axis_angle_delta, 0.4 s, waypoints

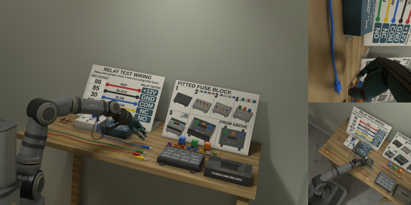R 519 -277 49, 4 -74 -67, 100 5 0, 15, tips 13 20 105, 13 58 105, 6 36 62. Base. Camera -913 -712 640, 93 26 -27, 30 -95 11

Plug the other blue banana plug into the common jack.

position: -0.2 -0.8 -1.6; rotation: -0.16 -0.05 -0.99 2.5; gripper: 1.5; thumb: 0.0 0.0 0.0; index: 0.0 -0.1 0.0; middle: 0.0 0.0 0.0
base: 0.0 0.0 0.0
